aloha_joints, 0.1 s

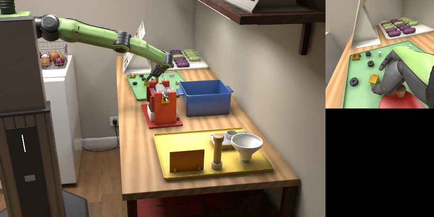R joints -40 76 34 63 125, 262 -684 59, 33 54 -77, 84 -54 -1, 27, tips 15 17 124, 15 76 125, 6 43 74, -10 40 66. Torso joints 734. Base. Camera -1735 -250 763, 89 -23 -40, -25 -97 -1
[-0.703, 1.326, 0.593, 1.092, 2.186, 0.29, 0.015, 0.017, 0.124, 0.015, 0.076, 0.125, 0.006, 0.043, 0.074, -0.010, 0.040, 0.066, 0.734, 0.000, 0.000, 0.000]

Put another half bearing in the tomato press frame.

[-0.703, 1.321, 0.606, 1.077, 2.185, 0.28, 0.014, 0.017, 0.124, 0.015, 0.076, 0.125, 0.006, 0.043, 0.074, -0.010, 0.040, 0.066, 0.734, 0.000, 0.000, 0.000]
